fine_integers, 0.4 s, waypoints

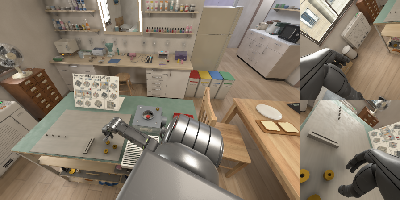R 516 -304 80, 0 0 -100, 100 -9 0, 38, tips 12 14 105, 20 64 106, 6 64 105, -8 34 55, -19 34 49. L 384 416 420, 0 0 -100, -100 0 0, 81, tips 13 10 103, 18 -89 104, 3 -90 105, -11 -90 102, -24 -88 86. Base. Head -62 42. Camera 91 -73 757, 34 -66 -67, -89 -46 0
51584,-30354,8005,23198,21146,-48,3770,1226,1407,10475,1955,6448,10588,558,6428,10534,-833,3416,5545,-1850,3352,4929,38397,41557,42031,22185,-22214,-6,8060,1262,1037,10329,1774,-8905,10425,333,-8954,10525,-1055,-9012,10210,-2367,-8788,8574,0,0,0,-10890,7323

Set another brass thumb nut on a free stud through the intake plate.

52750,-28085,6732,22060,22331,-67,3789,1234,1384,10477,1952,6444,10589,556,6432,10531,-843,3411,5483,-1842,3379,4876,38370,41549,42039,22190,-22220,6,8060,1262,1037,10329,1774,-8905,10425,333,-8954,10525,-1055,-9012,10210,-2367,-8788,8574,12,-9,-3,-10872,7321
